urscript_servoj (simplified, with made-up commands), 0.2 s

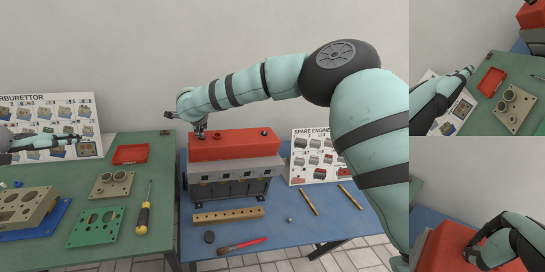R joints 121 30 -116 81 108 -76 127, 593 -54 1043, 0 1 -100, 87 -49 0, 1, tips 17 30 103, 15 49 104, 6 37 53. L joints 44 99 -25 125 106 -74 56, 439 327 1105, -1 0 -100, -98 21 1, 25, tips 46 -87 63, 22 -120 81, 4 -129 86. Torso joints 275. Base. Head -7 34. Camera 135 -5 1413, 77 -11 -63, -13 -99 2
right: servoj([2.1105, 0.5261, -2.0283, 1.4152, 1.8866, -1.3279, 2.2213])
right: rq_move(253)
right: set_thumb([0.017, 0.030, 0.103])
right: set_index([0.015, 0.049, 0.104])
right: set_middle([0.006, 0.037, 0.053])
left: servoj([0.7677, 1.7283, -0.4277, 2.1751, 1.8546, -1.3001, 0.9768])
left: rq_move(177)
left: set_thumb([0.046, -0.087, 0.063])
left: set_index([0.022, -0.120, 0.081])
left: set_middle([0.004, -0.129, 0.086])
set_torso([0.275])
set_base([0.000, 0.000, 0.0000])
set_head([-0.1270, 0.5916])

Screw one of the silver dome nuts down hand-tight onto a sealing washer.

right: servoj([2.1142, 0.5322, -2.0288, 1.4247, 1.8892, -1.3311, 2.2227])
right: rq_move(255)
right: set_thumb([0.014, 0.034, 0.102])
right: set_index([0.015, 0.042, 0.102])
left: servoj([0.7649, 1.7342, -0.4252, 2.1806, 1.8552, -1.2959, 0.9780])
left: rq_move(178)
left: set_thumb([0.047, -0.087, 0.063])
set_base([0.000, 0.000, -0.0004])
